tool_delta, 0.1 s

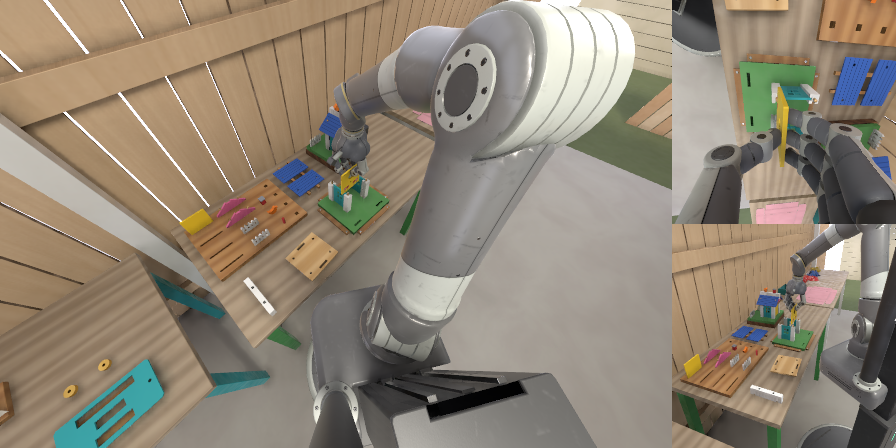R 51 557 582, 3 98 20, -72 -12 69, 0, tips 0 -14 175, 30 9 178, 0 9 178, -30 10 177. Base. Camera 813, 0 84 54, 100 0 0

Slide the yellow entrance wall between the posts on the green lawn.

R465495514500498501500t500526486i500485493m500486493r500486493 B500500500
